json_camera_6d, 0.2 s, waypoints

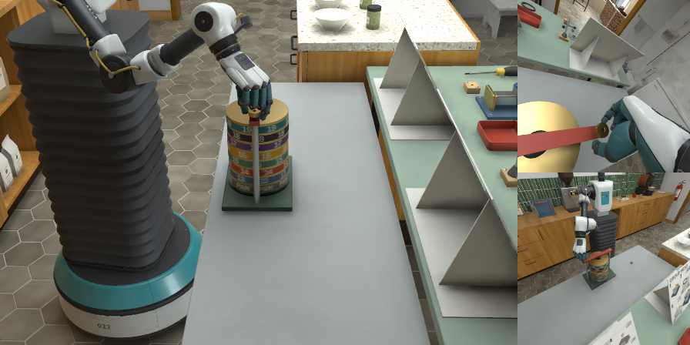R -11 -138 1355, 1 85 53, 79 32 -53, 21, tips 15 22 125, 15 72 126, 7 44 73, -10 40 64, -22 39 56. Base. Camera 878, -2 -84 -54
{"arm": {"position": [-0.011, -0.138, 1.355], "rotation": [0.618, -0.421, 0.664, 0.786, 0.318, -0.530], "gripper": 0.021, "thumb": [0.015, 0.022, 0.125], "index": [0.015, 0.072, 0.126], "middle": [0.007, 0.044, 0.073], "ring": [-0.010, 0.040, 0.064], "little": [-0.022, 0.039, 0.056]}, "base": [0.000, 0.000, 0.000]}

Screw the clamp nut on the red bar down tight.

{"arm": {"position": [-0.011, -0.139, 1.355], "rotation": [0.134, -0.531, 0.837, 0.991, 0.054, -0.124], "gripper": 0.020, "thumb": [0.016, 0.022, 0.124], "index": [0.015, 0.071, 0.126], "middle": [0.007, 0.044, 0.074], "ring": [-0.010, 0.041, 0.066], "little": [-0.022, 0.039, 0.058]}, "base": [0.000, 0.000, 0.000]}
